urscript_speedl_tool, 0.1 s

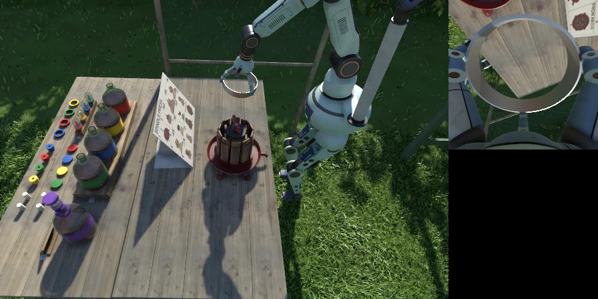R 101 880 1100, -10 99 7, -57 -12 81, 142, tips 0 -91 140, 80 47 139, -79 46 139. Base. Camera 1165, 2 79 61, 100 -3 0

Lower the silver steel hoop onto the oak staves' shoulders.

speedl(in_tool([0.173, -0.172, -0.094, 0.03, 0.05, -0.42]), a=5)
rq_move(0)
set_thumb([0.000, 0.000, 0.000])
set_index([0.000, 0.000, 0.000])
set_middle([0.000, 0.000, 0.000])
set_base([0.000, 0.000, 0.00])
